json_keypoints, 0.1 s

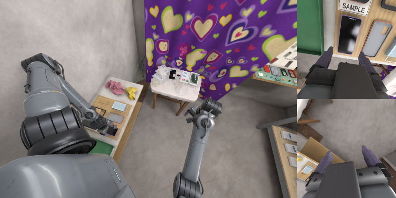R 535 19 286, 0 0 -100, 0 -100 0, 94. L 49 373 94, 0 0 -100, 83 56 0, 83. Base. Camera 200 51 911, 29 37 -88, 79 -61 0
{"right": {"points": [535.1, 19.1, 405.6, 535.1, 76.1, 285.6, 535.2, -37.9, 285.6]}, "left": {"points": [49.5, 372.9, 213.8, 91.9, 401.6, 93.7, 7.0, 343.6, 93.9]}, "base": [0.0, 0.0, 0.000]}

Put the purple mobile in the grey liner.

{"left": {"points": [48.6, 375.0, 211.3, 91.0, 403.7, 91.2, 6.2, 345.7, 91.3]}, "base": [-0.1, -0.1, 0.000]}
